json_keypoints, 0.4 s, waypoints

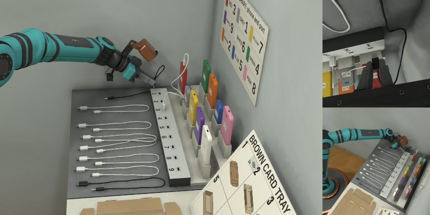R 930 167 90, 67 -46 -58, 57 82 0, 15. Base. Camera -72 -940 976, 57 60 -56, 74 -67 3
{"arm": {"points": [849.4, 222.7, 159.4, 920.3, 152.9, 90.1, 940.2, 181.7, 90.2]}, "base": [0.0, 0.0, 0.000]}

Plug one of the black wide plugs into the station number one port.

{"arm": {"points": [855.1, 206.4, 139.6, 935.5, 139.3, 80.0, 946.8, 155.8, 80.1]}}
